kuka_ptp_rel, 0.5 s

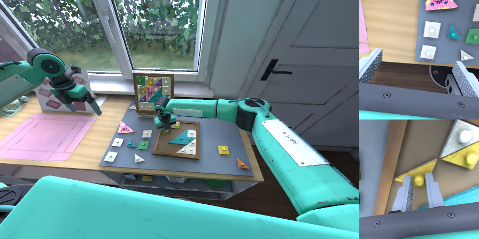R joints 79 -5 -101 73 -99 78 50, 545 159 802, 1 0 -100, 51 -86 1, 20. L joints 56 85 -44 117 93 -102 31, 441 480 1029, 0 0 -100, 0 -100 0, 110. Torso joints 614. Base. Head 9 49. Camera 132 15 1402, 65 10 -75, 15 -99 0

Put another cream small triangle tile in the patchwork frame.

R: PTP_REL {A1 2.78, A2 0.65, A3 1.99, A4 2.18, A5 1.92, A6 2.52, A7 0.76}
